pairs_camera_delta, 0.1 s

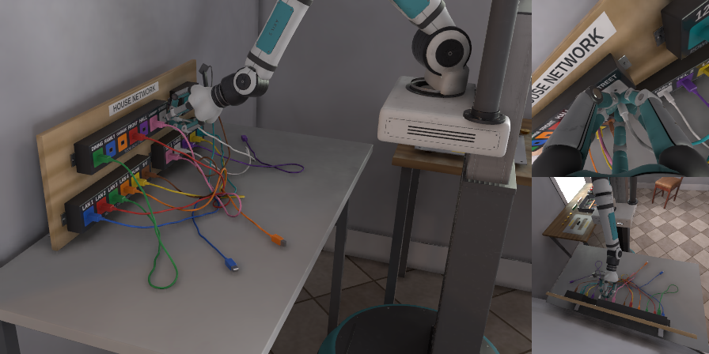R -244 -156 1588, -83 30 47, 44 88 21, 8, tips 0 -10 143, 10 -3 146, 8 9 144, -8 10 144, -11 -3 146. Base. Camera 707, 3 -91 -41

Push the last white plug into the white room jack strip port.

position x=-4 y=-1 z=+1 rotation rx=+0.0 ry=+0.0 rz=-0.1 grip=+16 thumb thumb_x=+0 thumb_y=+20 thumb_z=-16 index index_x=-38 index_y=+13 index_z=-40 middle middle_x=-25 middle_y=-28 middle_z=-33 ring ring_x=+26 ring_y=-28 ring_z=-34 little little_x=+40 little_y=+13 little_z=-42 | base forward=+0 left=+0 turn_left=+0.0
